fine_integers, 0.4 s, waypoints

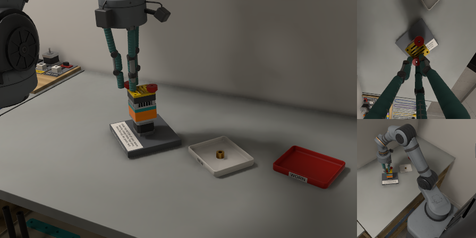R 578 -32 141, 0 -1 -100, -58 -82 1, 23. Base. Camera -217 -584 535, 78 42 -46, 46 -89 -3
57788,-3237,14096,29863,-9517,-41,2342,0,0,0

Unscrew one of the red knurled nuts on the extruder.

57776,-3240,14241,24348,-19768,-42,3842,1,-35,0
